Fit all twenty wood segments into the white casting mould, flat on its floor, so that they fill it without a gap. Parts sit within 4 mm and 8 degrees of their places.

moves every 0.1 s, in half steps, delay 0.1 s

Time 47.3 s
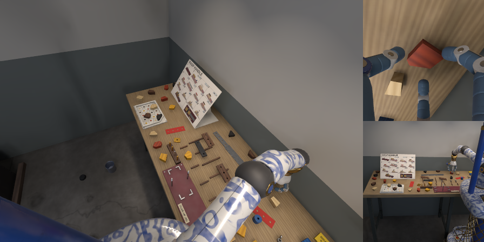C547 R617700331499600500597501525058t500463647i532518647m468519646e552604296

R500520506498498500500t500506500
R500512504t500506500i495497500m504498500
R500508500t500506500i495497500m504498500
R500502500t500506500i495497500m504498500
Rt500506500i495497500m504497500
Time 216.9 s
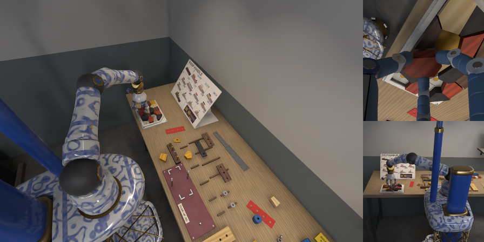C547 R440694453498600499586502551036t500475646i523514646m478513646e416597384

hold
R500500498504500498500
R500504498506498498500
R498508500504498498500
R498512500
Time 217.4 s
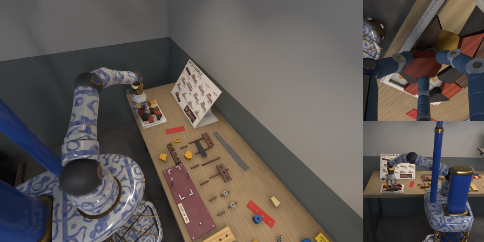C547 R440695453499600502585500552036t500475646i523514646m478513646e415596384

R500516500
R500516500
R500514500
R500512500
R500508500
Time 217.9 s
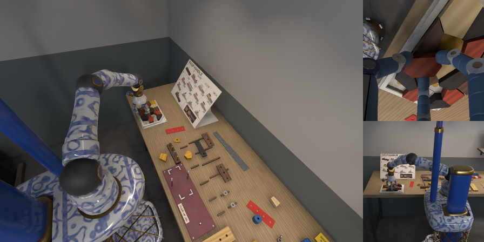C547 R440699453500600502585499552036t500475646i523514646m478513646e415598384

hold
hold
hold
R502502498t500507498i491495497m509494497
Rt500499500i499500500m501500500
R500502500i501500500m499500500
